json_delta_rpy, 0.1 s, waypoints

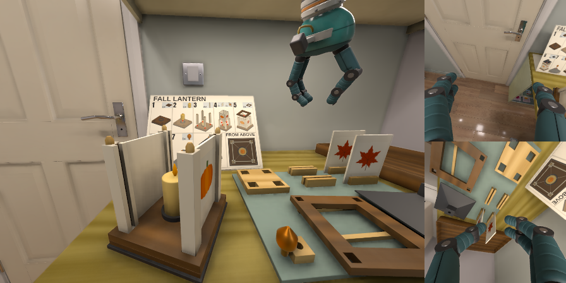R 525 -233 233, 24 -30 -92, 82 57 3, 31, tips 0 -25 145, 12 24 147, -12 24 147. L 318 472 316, 75 15 -64, 21 -98 1, 126, tips 0 75 145, 12 -74 147, -12 -74 147. Base. Head 0 14. Camera 200 0 214, 97 0 -24, 0 -100 0

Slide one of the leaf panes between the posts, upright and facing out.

{"right": {"position": {"x": 49.9, "y": -100.0, "z": -10.0}, "rotation": {"roll": -2.8, "pitch": -0.6, "yaw": -16.5}, "thumb": {"thumb_x": 0.0, "thumb_y": 0.1, "thumb_z": -0.1}, "index": {"index_x": 0.0, "index_y": 0.1, "index_z": -0.1}, "middle": {"middle_x": 0.0, "middle_y": 0.1, "middle_z": -0.1}}, "left": {"position": {"x": -0.6, "y": 0.5, "z": -0.7}}, "base": {"forward": -0.1, "left": -0.1, "turn_left": -0.1}, "head": {"pan": 0.3, "tilt": 0.0}}
